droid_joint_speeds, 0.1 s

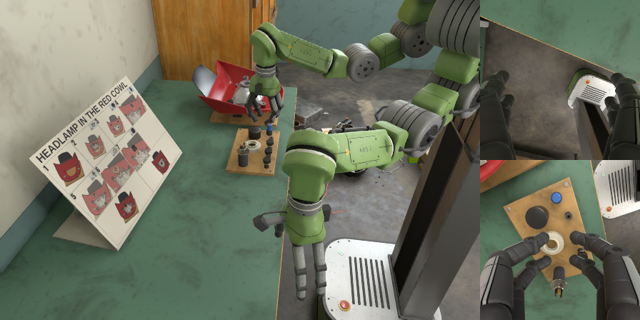R joints -20 -5 59 61 117 152 -24, 495 -49 105, 1 0 -100, -94 33 -1, 26, tips 18 -21 146, 18 21 147, -18 21 147, -18 -21 147. L joints 48 -18 85 43 56 -142 119, 362 507 125, 0 0 -100, 36 -93 0, 126, tips 18 74 147, 18 -74 147, -18 -74 147, -18 74 147. Torso joints 773. Base. Camera 386 979 730, 14 -78 -61, -99 -17 -2

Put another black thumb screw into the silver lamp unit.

[-0.21, -0.12, -0.33, 0.25, 0.43, -0.50, -0.34, 0.80, 0.000, 0.000, 0.000, 0.000, 0.000, 0.000, 0.000, 0.000, 0.000, 0.000, 0.000, 0.000, -0.01, 0.00, 0.00, 0.00, -0.01, 0.00, 0.01, 0.00, 0.000, 0.000, 0.000, 0.000, 0.000, 0.000, 0.000, 0.000, 0.000, 0.000, 0.000, 0.000, 0.000, 0.000, 0.000, 0.00]
